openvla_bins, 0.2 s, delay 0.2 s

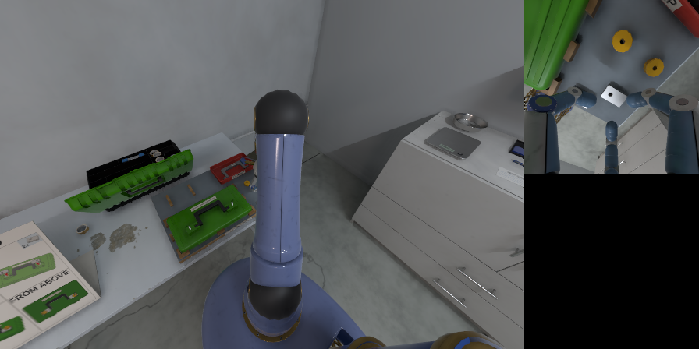R 7 47 853, -2 68 73, 75 -48 46, 46, tips 0 -31 133, 27 16 132, -27 16 133. Base. Camera 724, 0 -68 -73

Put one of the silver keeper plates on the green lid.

128 128 128 128 128 128 83 128 128 128 128 128 128 128 128 128 128 128 128
